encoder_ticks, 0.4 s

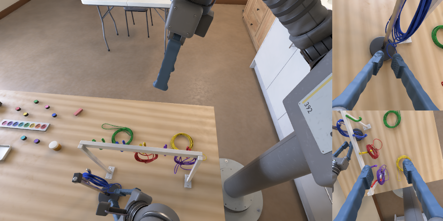R joints 124 15 -92 83 -108 113 -142, 543 0 458, 26 6 -96, -11 -99 -9, 60. L joints 75 54 -87 100 -137 53 -153, 676 243 121, 62 -25 -74, -29 -95 7, 16. Camera 506 287 707, 7 -58 -81, -99 -12 0
3461,2224,1002,2987,819,3331,438,60,2901,2666,1059,3186,486,2654,309,16

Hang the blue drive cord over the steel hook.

3461,2224,1002,2987,819,3331,438,60,2834,2595,1090,3158,321,2733,596,16
